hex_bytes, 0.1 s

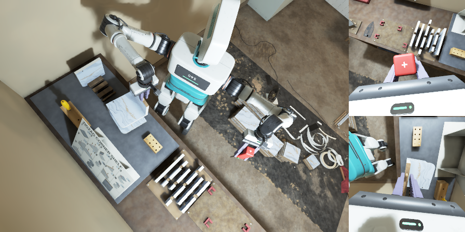R 8 973 442, 1 100 0, -82 1 -58, 18. L 517 945 142, -14 90 -41, -95 0 33, 42. Base. Camera 1317, 17 93 33, 98 -18 0

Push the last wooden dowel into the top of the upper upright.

8008037F7800800800DB9800800800800800800C07800800800
